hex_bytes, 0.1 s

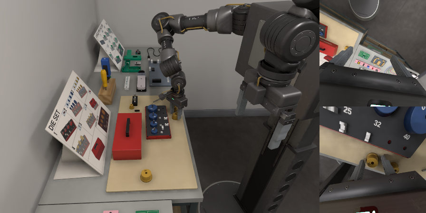R 97 721 920, 0 100 0, -61 0 79, 47. L 229 334 388, 0 100 0, 32 0 -95, 110. Base. Camera 755, 1 59 81, 100 -2 0

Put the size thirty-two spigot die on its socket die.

7FC7F880F7FF7F8801EE8800800800800800800000800800800
